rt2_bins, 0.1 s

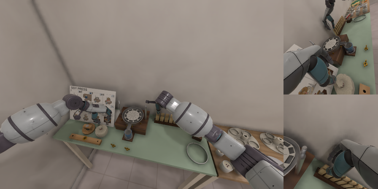R 734 -66 137, 3 0 -100, 99 -11 3, 24, tips 22 36 153, 33 80 154, 9 80 154. L 596 338 135, 1 0 -100, -62 79 -1, 44, tips 21 -26 153, 34 -90 154, 9 -91 155. Base. Head 6 38. Camera 158 9 743, 78 8 -62, 11 -99 0

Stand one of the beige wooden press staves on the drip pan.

0 128 128 125 128 128 128 203 128 128 128 128 128 128 128 128 128 128 128 128 128 128 128 161 128 128 128 128 128 128 128 128 128 128 128 128 128 128
